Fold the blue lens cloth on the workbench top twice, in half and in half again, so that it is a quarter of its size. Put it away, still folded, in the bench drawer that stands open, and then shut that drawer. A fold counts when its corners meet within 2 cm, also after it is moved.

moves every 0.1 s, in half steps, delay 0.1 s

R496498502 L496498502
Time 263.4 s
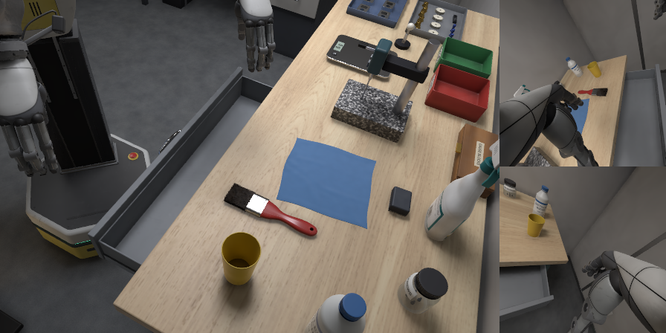C551 R418628361500600500532500405104t509490633i525612635m507613635r489613631e325580363 L507622435500600500468500595104t509510633i525388635m506387635r489387631e500619533

R496504502 L496502502
R499518502e504520501 L497516500e501518498
R499536502e504538501 L499534502e501536498
R497548500e503552500 L499548502e500548500
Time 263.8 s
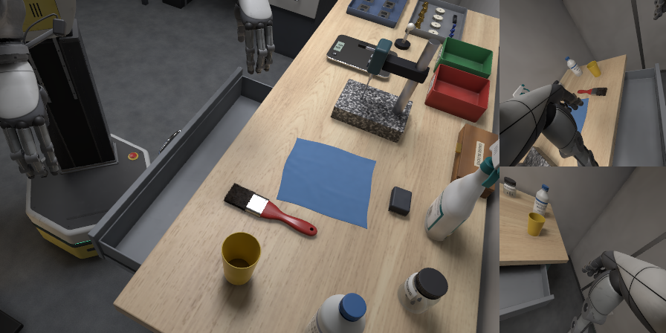C551 R418633361500600500532500405104t509490633i525612635m507613635r489613631e325583363 L507626435500600500468500595104t509510633i525388635m506387635r489387631e499623533

R497548500e503550500 L499548502e499546502
R496546502e503546500 L496546502e500544500
R496538502e503544502 L496538502e502542497
R496522502e503534502 L496522502e503530495
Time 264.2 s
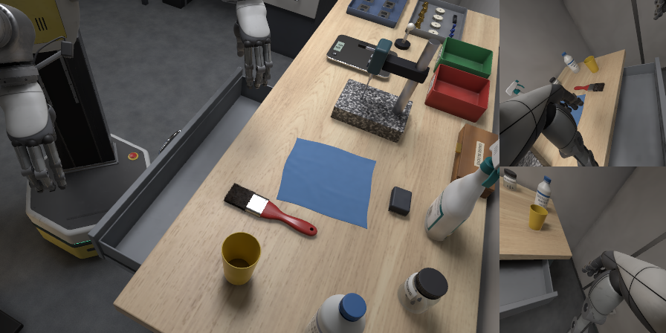C551 R418641361500600500532500405104t509490633i525612635m507613635r489613631e325590363 L507635435500600500468500595104t509510633i525388635m506387635r489387631e499630533

hold
hold
L496498502
hold
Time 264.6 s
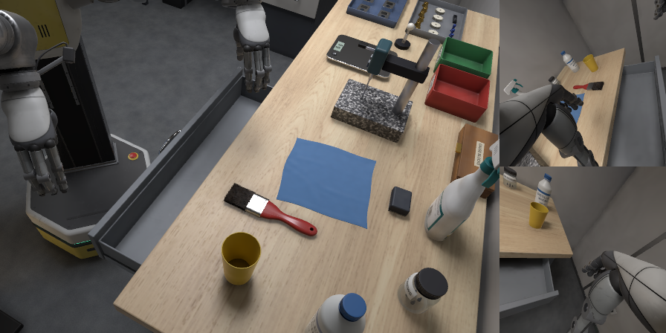C551 R418643361500600500532500405104t509490633i525612635m507613635r489613631e325594363 L507637435500600500468500595104t509510633i525388635m506387635r489387631e500634533

R499500502
Rt500503501i500497501m500497500r500497500 L500500500t500497501i500503501m500503500r500503500
R502502501498496499500t501506501i500494501m500493500r500493500 L502500497500498500500t501494501i500507501m500507500r500507500
R507502505498492496500t501509500i500491500m500490500r500491500 L506502492500494500500t501491500i500510500m500510500r500510500
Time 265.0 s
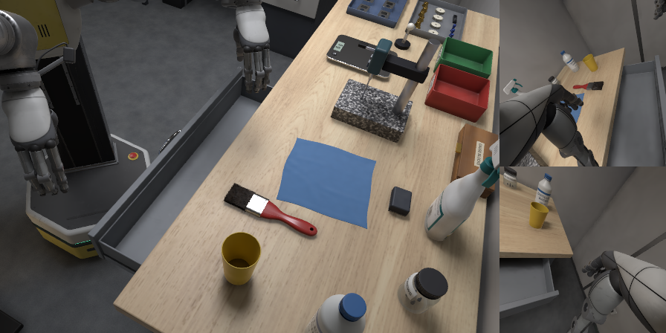C551 R418643361500600500533500406101t509493634i525609636m507610635r489610631e325595363 L507637434500600500468500595101t509507634i525391636m506390635r489390631e500634533

R511506505498488496500t502510500i500490500m500489500r500490500 L510506485500492500500t502490500i500510500m500511500r500511500
R517508507496484495500t502509500i500491499m500489500r500489500 L517510480500490500500t502491499i500509499m500511500r500511500
R523512509496478492500t502510500i500491500m500489500r500489500 L523514475499486502500t502491500i500509500m500511500r500510500
R529512511496472492500t502510500i500490500m500489500r500489500 L527518468499482502500t502490500i500510500m500511500r500510500
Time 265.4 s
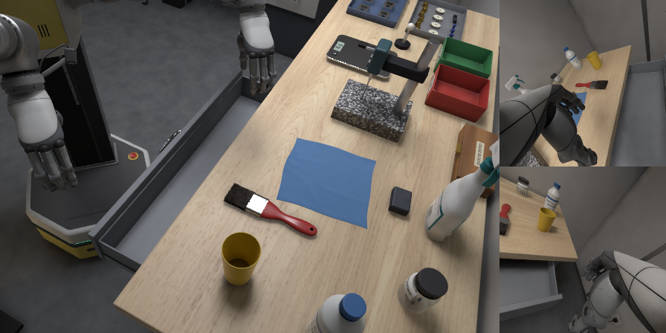C551 R421645362503600498541497409078t511503634i525598635m506597635r489598631e325596363 L511639431499600500462499593078t511496634i525403635m506403635r489402631e500633531

R532514510494470491500t502510500i500489500m500489500r500489500 L533520464502480501500t502489500i500511500m500511500r500511500
R536516511494468488500t502510500i500489500m500489500r500489500 L533520460502480501500t502489500i500511500m500511500r500511500
R536518511494466488500t502510500i500489500m500489500r500489500 L533520460499480502500t502489500i500511500m500511500r500511500
R536518511494466488500t502510500i500489500m500489500r500489500 L533522460499480502500t502490501i500511500m500510500r500511500
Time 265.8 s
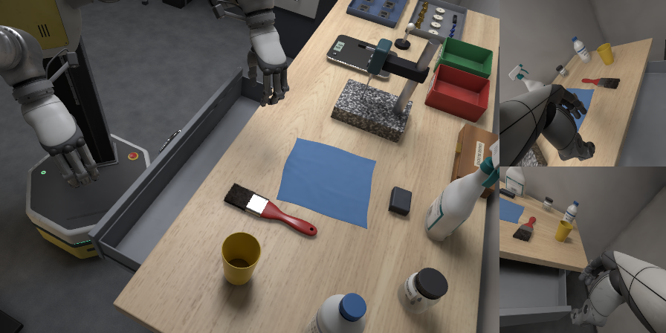C551 R429648364510599495560491420052t513516634i525585636m506583635r489584631e324600362 L518644423497600501450497586051t513483634i525416636m506417635r489416631e503628527

R535518513494468488500t501509500i500495500m500495500r500495500 L535522461499478502500t501492501i500505500m500505500r500505500
R536516511494468488500t500502500i500495500m500496500r500496500 L535522461499478502500t500498500i500504500m500504500r500504500
R536516511495466489500t500502500 L535520461499478502500t500497500
R535518510495466489500t500501500 L535520461500480500500t500496499i500504500
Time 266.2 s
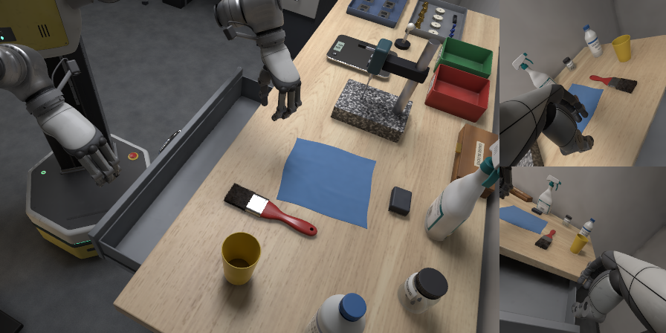C551 R439653366519598495577482439035t514524634i525575636m506575635r489576631e324607362 L526649414494600501436496577035t514475634i525424636m506425635r489424631e505623519

R536518511494466488500t501510498i500494498m500497499 L536520459500480500500t500499500i500501500
R536518511494468488500t500501500i500500499m500501500 L536522459499478502500t500499500
R536518511494466488500t500500501i500501500m500501500 L536522459499478502500
R535518510495468489500t499497501 L532522461499480502500
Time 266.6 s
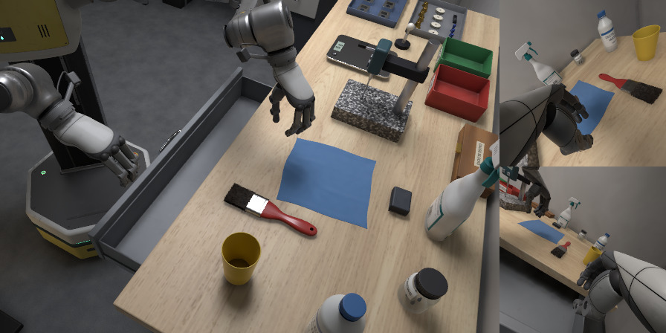C551 R447656368527596496588474460030t515527634i525573635m506575635r489575631e326613362 L534654405493600501425494566032t515473634i525426636m506426635r489425631e507625508

R531516507495470489500 L528518464499482502500
R527514510496474492500 L525516468500484500500
R521512508496478492500 L520512475500486500500
R517506507497484493500 L514508480500490500500
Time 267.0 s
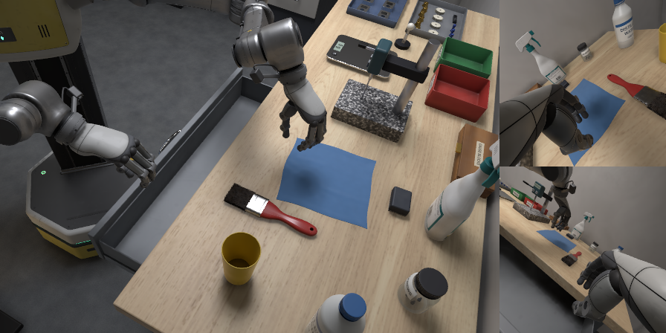C551 R453659370532595498592469476032t515527634i525574635m506575635r489575631e327617363 L540658399491600500419493558031t515473634i525426636m506426635r489425631e508629501

R509504504499490494500 L511504488498492499500
R503502502500494497500 L505502493
hold
hold
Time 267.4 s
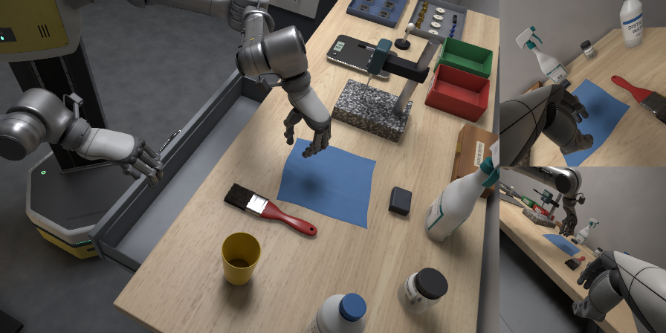C551 R456661370534594499593466483032t515527634i525574635m506575635r489575631e329621363 L542659396491600499416493554031t515473634i525426636m506426635r489425631e507631496

hold
hold
hold
R495496504 L495494504
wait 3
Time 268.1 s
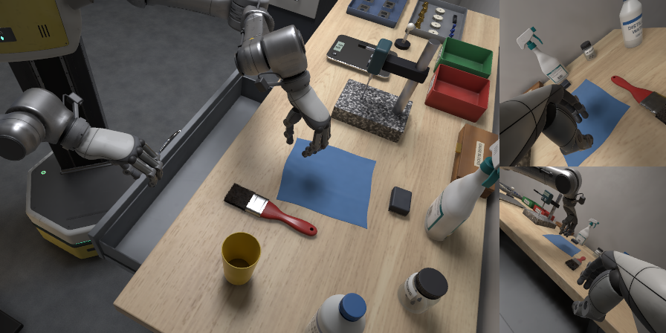C551 R455660370534594499593466483032t515527634i525574635m506575635r489575631e328621363 L542659397492600499416493554031t515473634i525426636m506426635r489425631e507631496

hold
L499504502
L499514502
L499528502
L499540502
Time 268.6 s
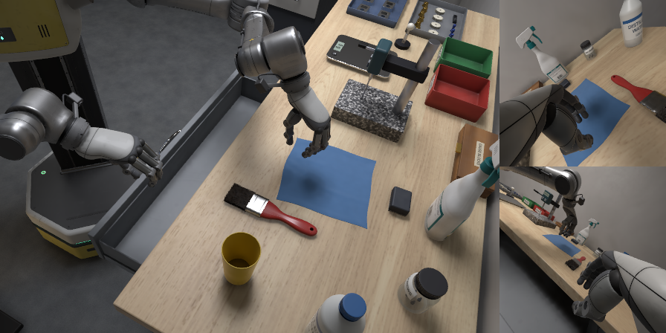C551 R455660370534594499593466483032t515527634i525574635m506575635r489575631e328621363 L542661397492600499416493554031t515473634i525426636m506426635r489425631e507632497

L500546500500500500500
L500548500
L499538502
L498528503500500500500
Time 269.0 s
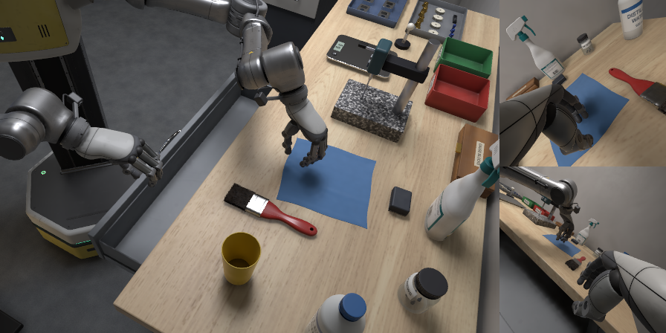C551 R455660370534594499593466483032t515527634i525574635m506575635r489575631e328621363 L542671396491600500416493554031t515473634i525426636m506426635r489425631e506637497

L496516502
L497508500
L497502500
hold
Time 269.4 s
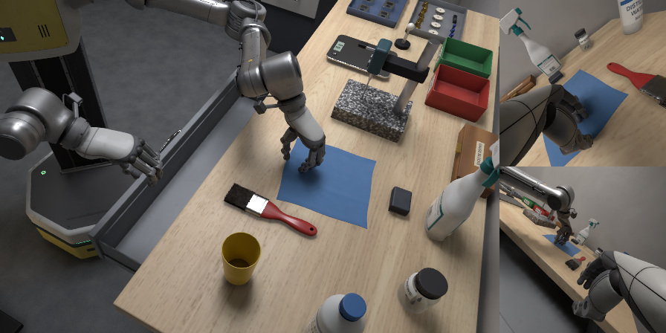C551 R455660370534594499593466483032t515527634i525574635m506575635r489575631e328621363 L542674397491600500416493554031t515473634i525426636m506426635r489425631e506638497

hold
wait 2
L496500502
L496502502
L497502500
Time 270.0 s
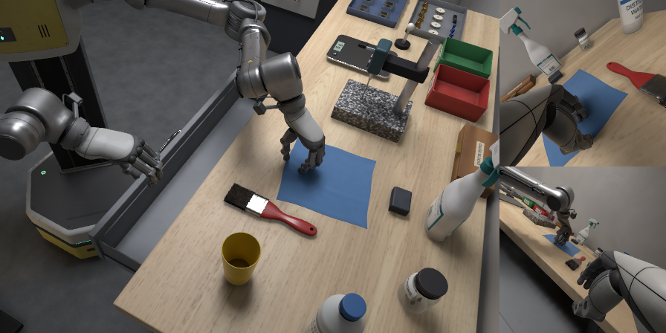C551 R455660370534594499593466483032t515527634i525574635m506575635r489575631e328621363 L542675397491600500416493554031t515473634i525426636m506426635r489425631e506639498

L499502502
hold
L496502502m500499500
L496504502
hold
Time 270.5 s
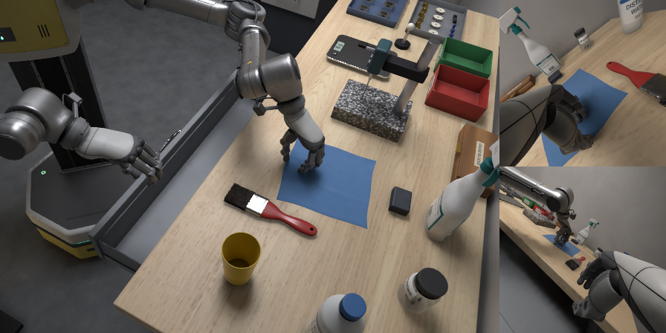C551 R455660370534594499592466483032t515527634i525574635m506575635r489575631e329621363 L542675397491600499416493554031t515473634i525426635m506426635r489425631e506639498

Lm500499501
L496506502
hold
Li500499500m500498501
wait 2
L491504506m501498501
L483504510502502501500
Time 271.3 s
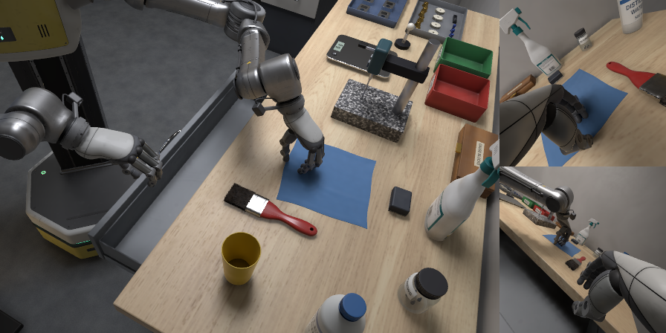C551 R455660370534594499593466483032t515527634i525574635m506575635r489575631e329621363 L542675397492600499416494554032t515473634i525425635m506425635r489425631e506639498

L468504517502504501500
L455504522500504503500m500499502
L443504529500506503500
L438504532500506503500
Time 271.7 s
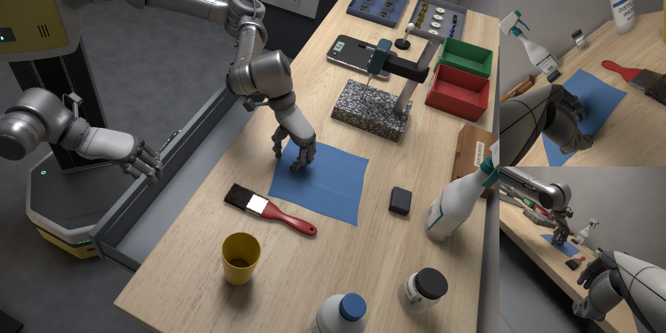C551 R455660370534594499593466483032t515527634i525574635m506575635r489575631e329621363 L536675400492600499417494556033t515473634i525425635m507424635r489425631e506639502

L434506534502508504500i500501500
L433506533502508504500
L433506533502508504500m499501500
L434504534502506504500
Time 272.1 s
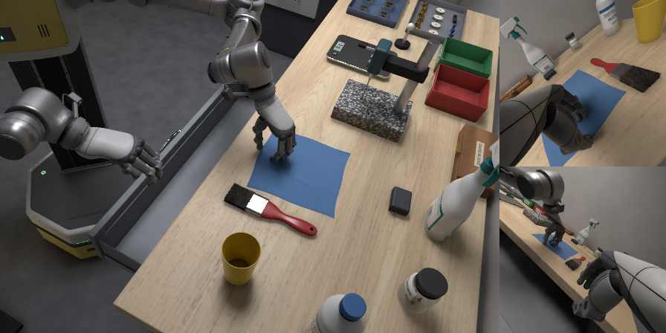C551 R455660370535594499592466483032t515527634i525574635m506575635r489575631e329621363 L523675406492600499421494561032t515473634i525426635m507424636r489425631e505638510

L434504534502506504500
L435504533502506504500
L439502531503508502500
L447502526
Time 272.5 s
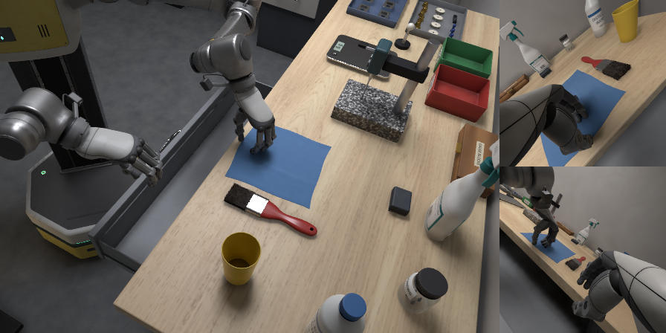C551 R455660370535594499593466483032t515527634i525574635m506575635r489575631e329621363 L511675412491600500423493564032t515473634i525426635m506425635r489425631e504637516

L462502520500504503500m501500501
L474502513
L484502508
L492502504502502501500
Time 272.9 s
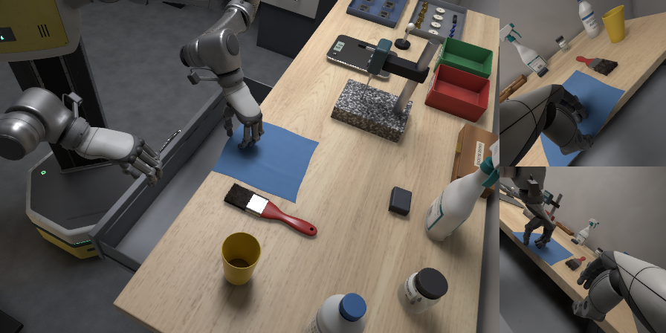C551 R455660370534594499593466483032t515527634i525574635m506575635r489575631e329621363 L504675415491600500425493566031t515473634i525426635m507426635r489425631e503636520

hold
hold
R499498504 L498502506
R503500507498500499500 L499502509502502501500m500498501
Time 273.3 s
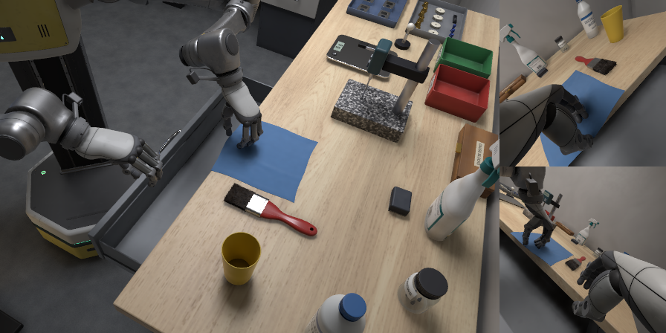C551 R455660370534594499593466483032t515527634i525574635m506575635r489575631e329621363 L504675415491600501425493566031t515473634i525426635m507426635r489425631e503636520

R509500511 L501502513502506501500
R514502515500500497500 L502502514500508500500
R519504518 L502500514500508500500
R521506519500500497500 L502496514498506499500m499498501
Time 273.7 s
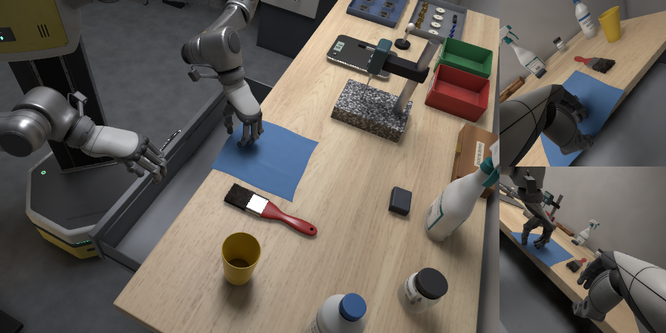C551 R458661372536593499592465484032t515527634i525574635m506575635r489575631e330621364 L505675417491600501428493569031t515473634i525426635m507426635r489425631e503635522

R523504519500500497500 L500488514497504498500
R525506523500500497500e528518512 L497478515493502495500
R533508530499500494500 L498472520490500490500m500500499
R539510535499500494500 L500474527485500487500m500501499
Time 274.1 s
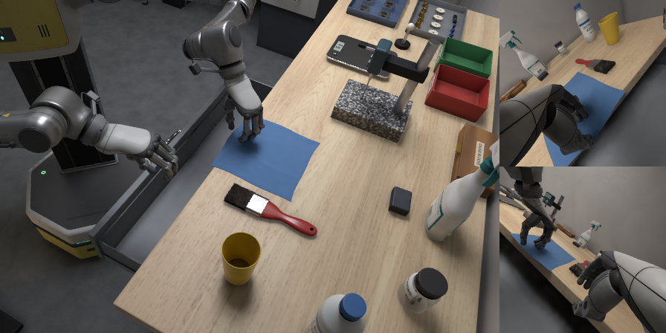C551 R463663377537593499592463484032t515527634i525574635m506575635r489575631e335623366 L505673420494600498430497571032t515473634i525426635m506424636r489425631e502634526

R544508538497500493500e547502521 L503484537483502483500
R547510541e553486522 L504492542481502482500
R549512542499498494500e553492525 L507498546479502481500
R551512543499498494500 L508500547478502479500
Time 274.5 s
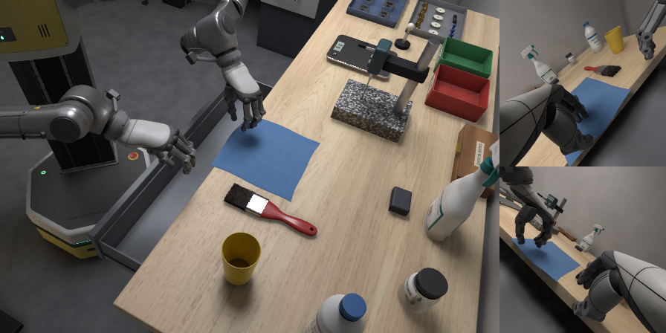C551 R475665385541591498590460485032t515527634i525574635m506575635r489575631e347623371 L507670427507598484431516571032t515473634i525426635m506425635r489425631e494643541

R549514542497500493500 L507502549477502477500
R549512542497500493500 L508502547479502478500
R544512538500500493500 L508502545479502481500e430550558
R539510532499500494500 L506502536482502485500
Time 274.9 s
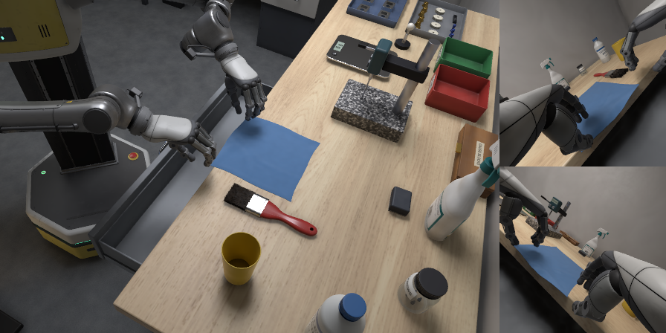C551 R484668392544590498589456485032t515527634i525574635m506575635r489575631e354625376 L510670435520594471436535568032t515473634i525426635m506425635r489425631e483652552

R527506521 L503502527486500488500
R514502515498500496500 L503500517493500493500
R504500508500500497500 L500500507496500495500
L498498503
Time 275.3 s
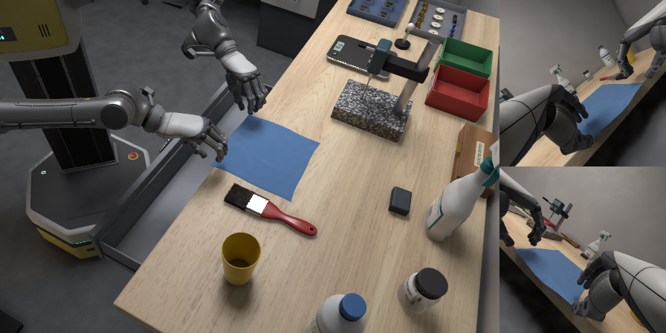C551 R490670397546589497588454486032t515527634i525574635m506575635r489575631e360627380 L511670440526589464439545566032t515473634i525426635m506425635r489425631e473659560

hold
hold
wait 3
L497498498
hold
